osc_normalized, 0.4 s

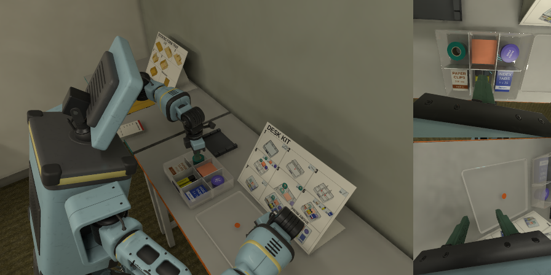R 455 -421 106, -1 40 -91, -1 91 40, 60. L 462 14 136, 0 1 -100, -19 -98 -1, 0. Base. Camera 65 -810 1012, 37 67 -65, 85 -52 -6

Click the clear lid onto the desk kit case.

[0.000, 0.000, 0.000, 0.000, 0.000, 0.000, -0.09, 0.218, -0.400, -0.153, -0.008, 0.003, 0.242, 1.00, 0.000, 0.000, 0.000]
